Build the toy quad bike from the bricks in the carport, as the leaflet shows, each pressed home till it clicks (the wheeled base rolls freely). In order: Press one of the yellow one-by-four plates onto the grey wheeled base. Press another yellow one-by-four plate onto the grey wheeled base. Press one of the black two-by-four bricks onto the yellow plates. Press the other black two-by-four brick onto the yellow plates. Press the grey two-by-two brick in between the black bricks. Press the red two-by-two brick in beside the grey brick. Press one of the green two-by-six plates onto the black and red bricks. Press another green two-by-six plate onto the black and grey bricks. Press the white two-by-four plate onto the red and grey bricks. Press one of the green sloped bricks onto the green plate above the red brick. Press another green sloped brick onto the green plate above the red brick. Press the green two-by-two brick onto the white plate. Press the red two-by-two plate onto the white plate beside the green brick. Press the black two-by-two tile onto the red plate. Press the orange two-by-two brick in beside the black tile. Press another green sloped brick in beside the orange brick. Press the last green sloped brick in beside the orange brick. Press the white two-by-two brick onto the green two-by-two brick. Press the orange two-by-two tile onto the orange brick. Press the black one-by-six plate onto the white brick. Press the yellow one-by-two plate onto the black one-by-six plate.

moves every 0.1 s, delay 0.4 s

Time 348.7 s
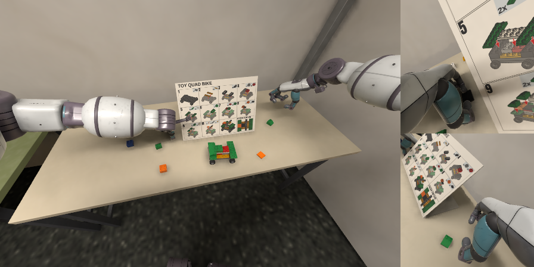C552 R615620398500600500432500573026t524526633i525590635m509554592e654538274 L460654374500600500547500412013t525466633i526419635m509446588e372558311 E506551

L500501500
L500498500
L500494500
L500491499
R500500500 L500490499t500496499i500505499
L500490500
L500489501t500495498i500506498m500500498
L500484501t500493498
L500476500i501507497m500500498e496486499
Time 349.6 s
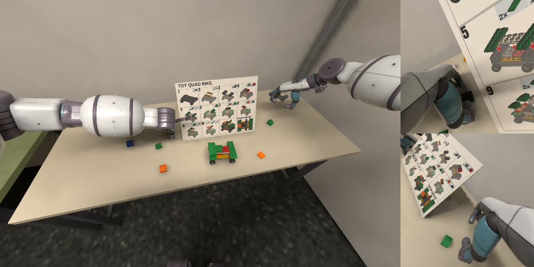C552 R615620398500600500432500573026t524526633i525590635m509554592e654538274 L460652373500600500547500412013t525466633i527420635m509446588e372557310 E506551

L500465499t501492497m500500498e496481499
L501458496i501508497e493480497
L506459487498502499500t501491496i501509496e492484495
L512465476497505498500t501490496i502509496m500499499e493485495
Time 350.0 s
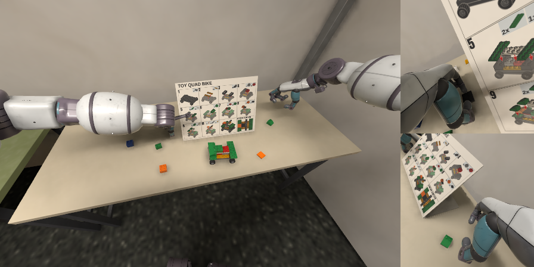C552 R615620398500600500432500573026t524526633i525590635m509554592e654538274 L460647373500600500547500412013t524466634i526420635m509446587e371555310 E506551

L518477463496507497500e494490495
L523488455496509497500t501489496i502510496m500500498e495496496
L529496453496510496500i502511495m500500498e500501500
L535499457495510496500e507503507
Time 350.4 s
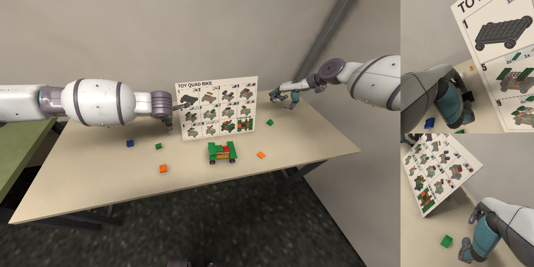C552 R615620398500600500432500573026t524526633i525590635m509554592e654538274 L461632371500600500546499411012t524466634i526420635m509446585e368548308 E506551

L543501465495509496500t501487495i501512495m500500498e519505517
L550502473496508496500e528507524
L555502481496508496500t501486494i502513494e535507528
L556501487497507497500e540506530
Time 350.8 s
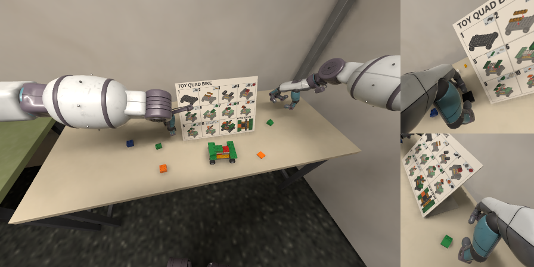C552 R615620398500600500432500573026t524526633i525590635m509554592e654538274 L470625354505600495535494407013t524466634i527420636m509445583e366546307 E506551

L556500491497506497500t502485494i503514493m500499499e544505530
L557500493498506496500e545507527
L558500495498506496500e545509524
L557501495498506496500e546510521
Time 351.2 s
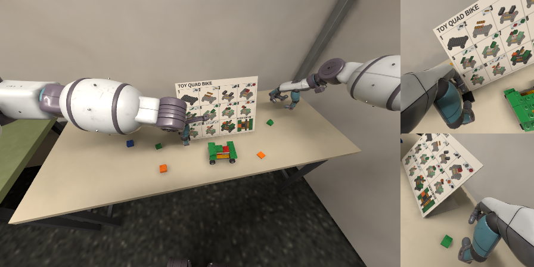C552 R615620398500600500432500573026t524526633i525590635m509554592e654538274 L490625342509599489523487404013t524466634i526420636m509445581e377548316 E506551

L554505495498505497500m500500499e545509519
L548508495498505497500e540510515
L532513497e526512508
L514516498500501498500e510512502
